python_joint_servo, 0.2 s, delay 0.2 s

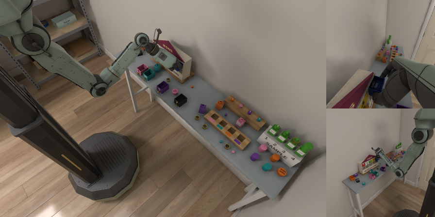R joints 1 14 106 -36 -87 89, 675 -128 159, 55 2 -84, 3 -100 0, 27, tips 19 25 148, 20 88 150, 8 54 76, -14 51 67. Torso joints 689. Base. Camera 72 -767 1008, 34 44 -83, 77 -63 -2
arm.servo_j([0.021, 0.251, 1.857, -0.620, -1.515, 1.562])
arm.gripper.move(0.027)
arm.move_thumb(0.019, 0.025, 0.148)
arm.move_index(0.020, 0.088, 0.150)
arm.move_middle(0.008, 0.054, 0.076)
arm.move_ring(-0.014, 0.051, 0.067)
torso.move(0.689)
base.move(0.000, 0.000, 0.000)

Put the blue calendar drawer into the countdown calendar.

arm.servo_j([0.021, 0.275, 1.824, -0.616, -1.504, 1.563])
arm.gripper.move(0.012)
arm.move_thumb(0.020, 0.040, 0.145)
arm.move_index(0.022, 0.072, 0.147)
